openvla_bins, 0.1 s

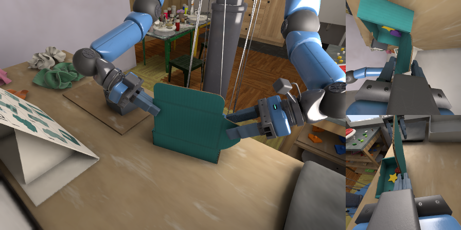R -49 -17 563, 82 57 11, -32 61 -72, 4. L 153 28 510, -85 26 46, -22 63 -74, 48. Base. Camera 1286, 1 -77 -64

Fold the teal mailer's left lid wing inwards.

128 128 128 128 128 128 0 143 131 125 128 117 120 129 128 128 128
